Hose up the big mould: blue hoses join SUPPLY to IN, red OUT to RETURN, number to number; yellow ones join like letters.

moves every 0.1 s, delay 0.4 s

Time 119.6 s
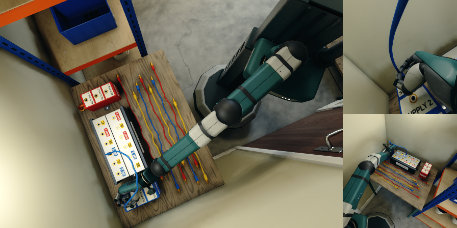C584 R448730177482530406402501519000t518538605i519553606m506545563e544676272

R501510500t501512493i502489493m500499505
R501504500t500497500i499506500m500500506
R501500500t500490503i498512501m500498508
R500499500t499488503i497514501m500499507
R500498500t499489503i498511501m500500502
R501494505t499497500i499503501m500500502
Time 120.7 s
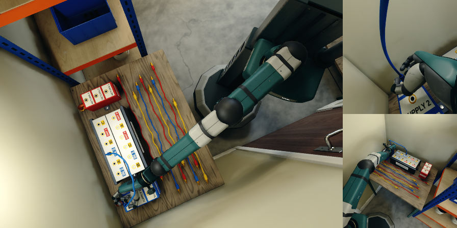C584 R448728179482531407402502519014t517526607i517567608m506543572e544672273

R542490537500500500500
R542490536
R543491535501500500500
R543492534502499500500
R542494529506498501500
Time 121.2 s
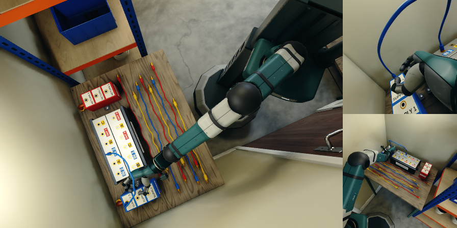C584 R462721195481531407402502521012t517528606i517566608m506544574e549650279

R539497522511496501500
R529501508516494502500
R518505496518492502500
R511508488518491502500
R508508487517491502500
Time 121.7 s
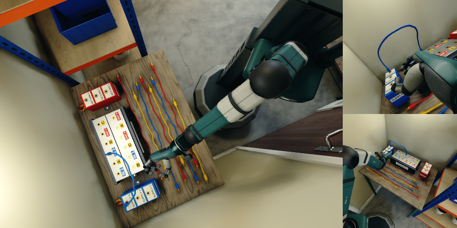C584 R483717213481536409402500520012t517528606i517566608m506544574e559631288

R507507487517491502500
R507507487517490502500
R507508487517490502500
R507508488516489502500
R506508488516489502500
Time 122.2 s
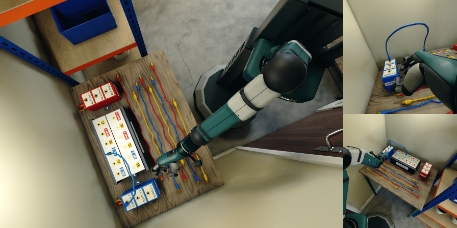C584 R491721211491562422400492504012t517528606i517566608m506544574e565625290

R506508487515489502500
R507508487515488502500
R507508487515488502500
R507508487515487502500
R507508487514487502500
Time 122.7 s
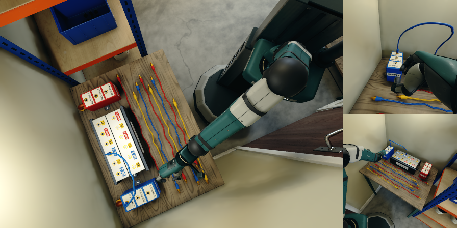C584 R495726205502582443402490482012t517528606i517566608m506544574e566626288

R507508487514487501500
R507509487513487501500
R507513487513486501500
R507520488513486501500
R505528491510489501500
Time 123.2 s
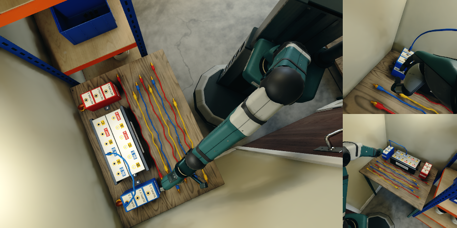C584 R498731200508593465408493460012t517528606i517566608m506544574e566629283

R504533493506492501500
R503530496503496500500
R502522498501498500500
R501512500
hold
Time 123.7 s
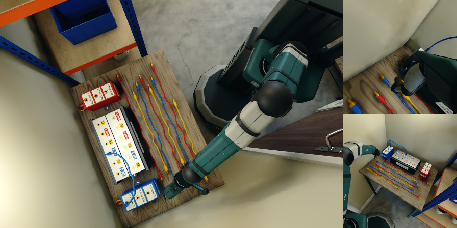C584 R502742195512599491421504439012t517528606i517566608m506544574e563637276

hold
hold
R500507500
R500514500
R501520499
R501522499
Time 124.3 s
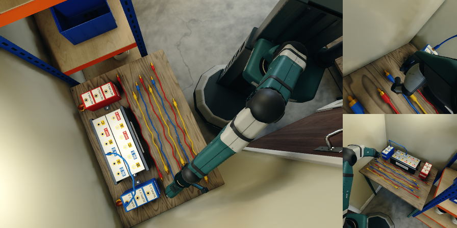C584 R503750194512599493423505436012t517528606i517566608m506544574e561643273

R501520500
R501516500
R501511500
R500507500
R500504501
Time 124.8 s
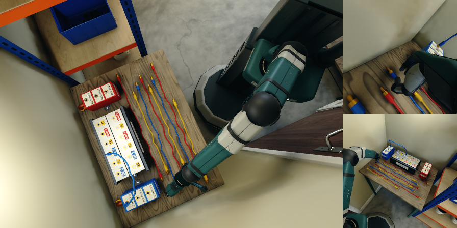C584 R503757194512599493423505436012t517528606i517566608m506544574e560647271

hold
hold
hold
hold
Rt500504500i500496501
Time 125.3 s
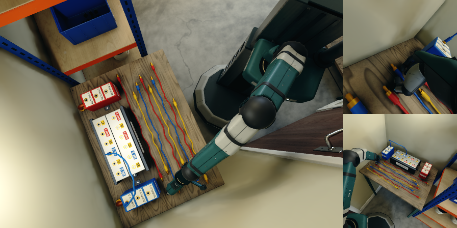C584 R503763194512599493423505436012t517528606i517566607m506544574e559650269

hold
Rt500504500i500495500
Rt500503500i501495500
Ri501495500
Rt500498500i501495500
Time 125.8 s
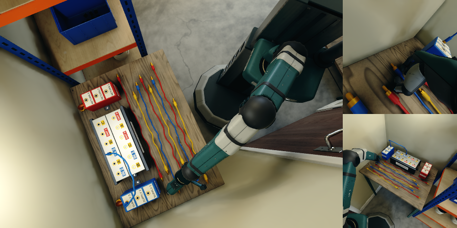C584 R503763194512599493423505436009t518530606i518564608m506544574e559650269

Rt501507495i501492495m500500499
Rt502518489i503484489m500500497
Rt504526483i505479483
Rt503523486i504480486m500500497
Rt504524486i505478485m500500497
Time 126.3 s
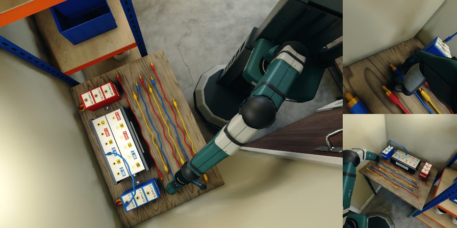C584 R503763194512599493423505436005t517531607i519558608m507544574e559650269

Rm500500497
Rm500500497
Ri505477483m500500497
hold
R500499499t502512494i503487493m500500499
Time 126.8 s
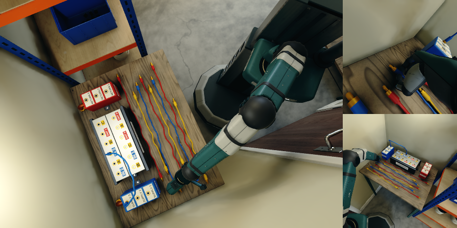C584 R503763194512599493423505436000t517536604i519557607m507544570e559651269

Rt500500499i500499500m500500502
R500499499t500498500i500502500m500500502
R500499500t500496500i500503499
Rt500496501i500502499
hold
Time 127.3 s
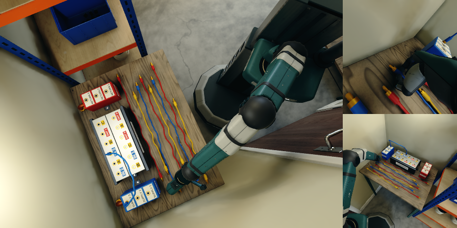C584 R503763194512599493423505436000t517535605i518557607m507544567e559650269

Rt500499500i499502500m500500501
Rm500500503
Rm500500504
Rt500500501m500500504
Ri500501500
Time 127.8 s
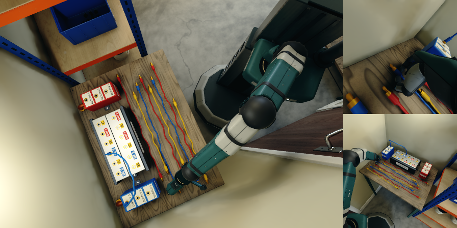C584 R503762194512599493423505436007t517531606i518561607m507544568e559650269

Rt500504501i500496501m500500502
Rt500505500
Ri500495500
Rt500499500i500499499
Rt501508495i502490494m500500499
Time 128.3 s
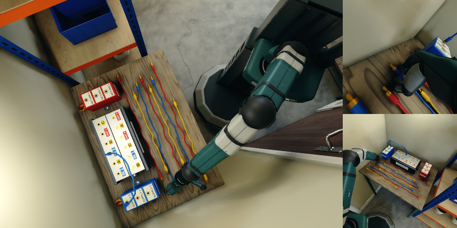C584 R503762194512599493423505436008t517531606i518563607m507544573e559650269

Rt503518489i504482488m500500497
Rt504525483i506477483
Rt504523485i505478484m500500497
Rt503524485i505477484m500500497
Rm500500497
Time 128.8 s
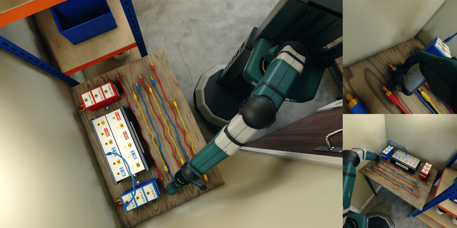C584 R503762194512599493423505436002t517534606i518559608m507544574e559650269

Rm500500497
Rt504523484i506477482m500500497
hold
R500496500m500500497
R500489500
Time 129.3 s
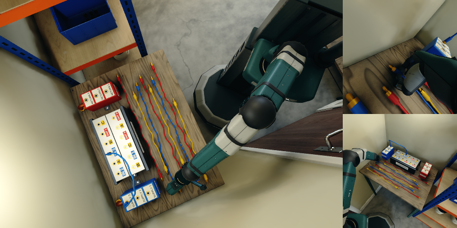C584 R503762194512599493423505436000t518537605i519558608m507544569e559650269

R500478501500498502500
R499465501500497503500i506477482m500501498
R498463503500494506500
R497470505501490510500
R496478506502487513500
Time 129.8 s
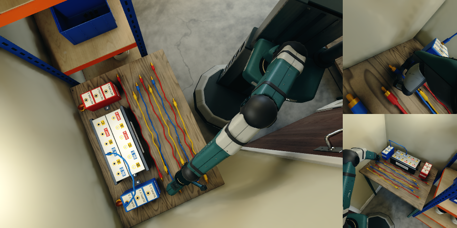C584 R503761194512599493423505436000t518537605i518558608m507544565e559649270

R496482505502486514500
R496483506502487514500
R496483506502487514500
R496484506503488515500
R496484506503488515500
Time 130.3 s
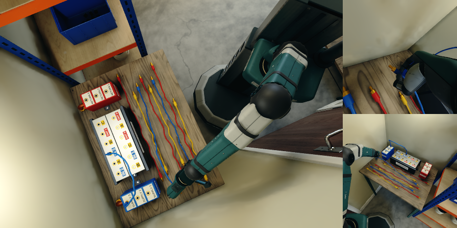C584 R501744196496600495435494424000t518537605i518558608m507545563e563639275

R496484506503488515500
R496484507503489516500
R496485507504489516500
R496486506504490516500
R495487506504490516500
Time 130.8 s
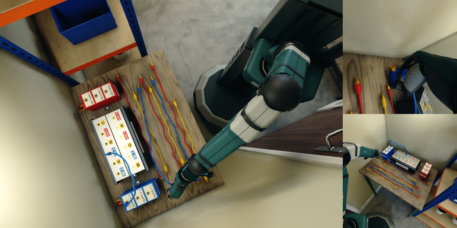C584 R498735199471596496457483411000t518537605i518558608m507545563e566632279

R495489507504491517500
R495491507504491517500
R496493507505492517500
R496494507505492517500
R495495507505493517500
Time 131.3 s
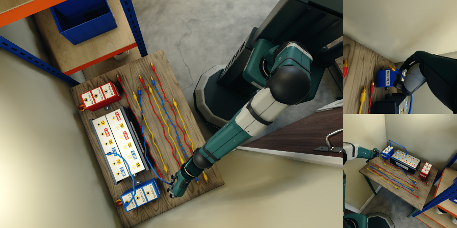C584 R495727202445583493481480404000t518537605i518558608m507545563e569628283

R494495507505493517500
R495496507506494518500
R495496506506494518500
R495497506506495518500
R494497507506495518500
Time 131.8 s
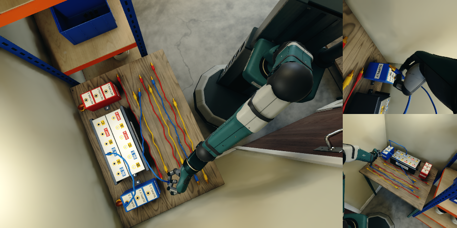C584 R492723206423564490501485401000t518537605i518558608m507545563e569626285

R494497507506496518500
R493497505506496518500
R489496502506497518500
R480498492505498515500
R468501477504499510500
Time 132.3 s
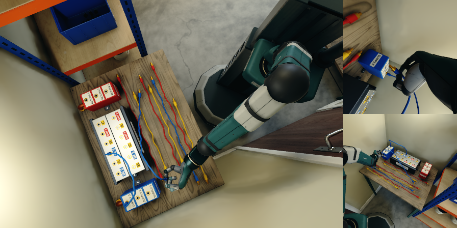C584 R489720209408537486514498401000t518537605i518558608m507545563e568627284

R460504466502500505500
R459505461
R462505463
R468507467
R476509474
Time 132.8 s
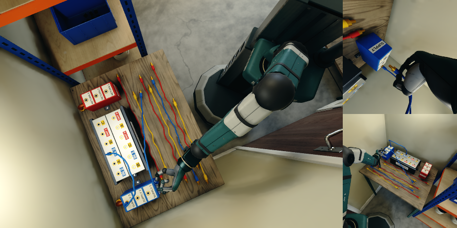C584 R480718205402515485517510402000t518537605i518558608m507545563e563634280

R484510481
R491507488
R497504495
R500501498500500500500
hold
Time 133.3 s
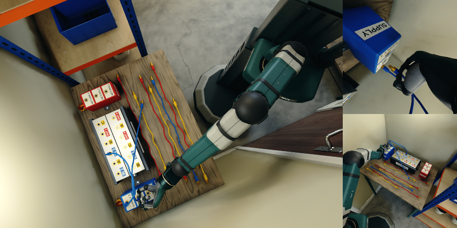C584 R460722187402513485516511402000t518537605i518558608m507545563e554651273

hold
R501502501500500499500
R501505501499500498500
R501506501
R500506501500500499500
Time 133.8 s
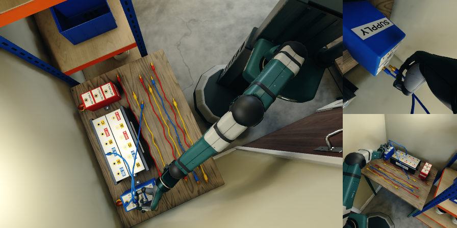C584 R458724185402514485516511402000t518537605i518558608m507545563e553656271

R500505501500500499500
R500504500
R499503498
R497503497
R496504496
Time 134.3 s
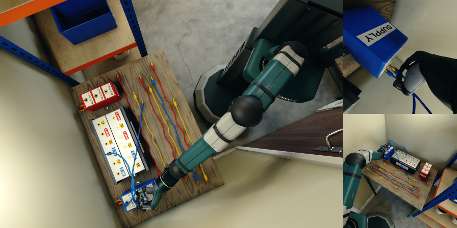C584 R459727186402516486516510402000t518537605i518558608m507545563e553657271

R496504496
R497504497
R497504498
R499502500
R501503501
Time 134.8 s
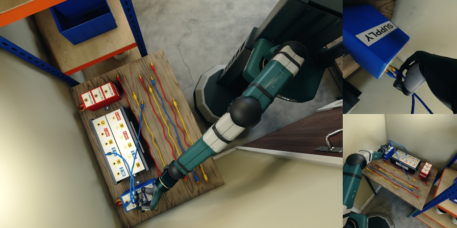C584 R458727184402516486516509402000t517537605i518558608m507545563e552658270

R502504502
R502506503
hold
R501505501t504522485i506476481
hold
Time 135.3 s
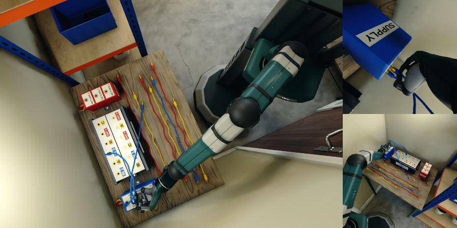C584 R457728184402516486516509402000t517537605i518558608m507545563e552660270

hold
hold
R499503500
R499504500
R500504501
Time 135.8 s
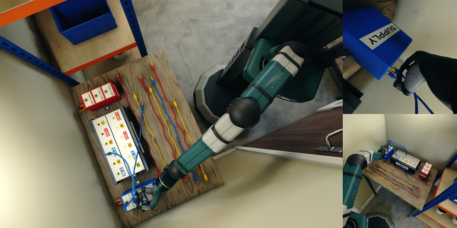C584 R458729185402516486516509402000t517537605i518558608m507545563e552659270

R502505503
R501505502
R500505501
hold
R500505501
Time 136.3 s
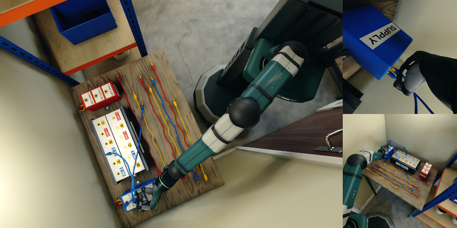C584 R458729185402516486516509402000t517537605i518558608m507545563e552660270

hold
hold
R499506500
hold
R500507501
R502507502
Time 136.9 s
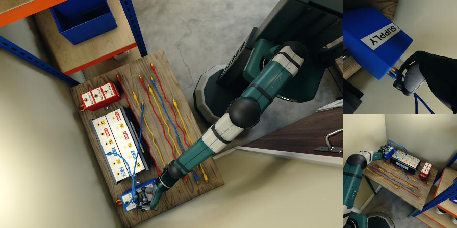C584 R458729185402515486516509402000t517537605i518558608m507545563e552660270

R501507502
R500508501
hold
hold
R500507501t502512494i503486492
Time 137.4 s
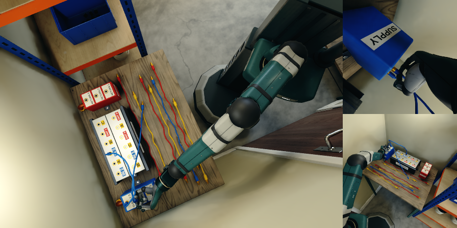C584 R458729185402515486516509402000t517537605i518558608m507545563e552660270

R500506501t501500500i500499500
Rt500498500i500502500
R500505501t500496500i499504500
R499500500500501497500t500495501i499505499m500499503
R500494500498501493500t501494502i500505499m500499506
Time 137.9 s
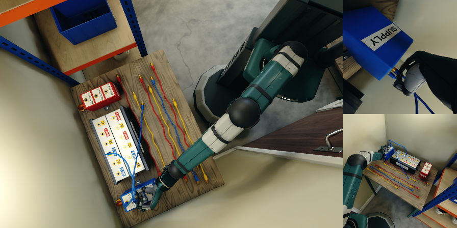C584 R458729185402515486516509402000t517536605i518558608m507545563e552660270

R500491500497502490500t501497501i500502500
R500491499497503489500m499500506
R500492499498503489500m499500506
R500492499499502491500
R500495499499501495500
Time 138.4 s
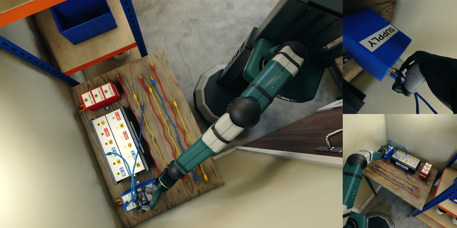C584 R458729185403522487515507401009t517530607i518565607m507544567e552659270

hold
R500500500500500499500
Rm500500501
hold
Rt500505500i500495500
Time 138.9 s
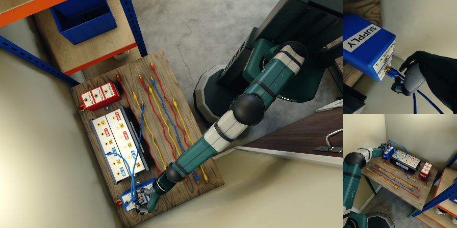C584 R458726185407535489512502401009t517529607i518564608m506544573e553655272

R500501500
Ri500494500
R500501501i501494500
Rt500501500i501494500
Rt500501500i501494500
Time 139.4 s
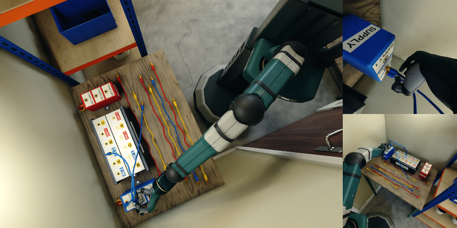C584 R458726185407536489512502401006t517531607i518563608m506543574e553655272

Rt500502499i500499499
Rt500503499
Rt501510494i502488492m500500499
Rt503520487i505479485m500500497
Rt503520486i505478484
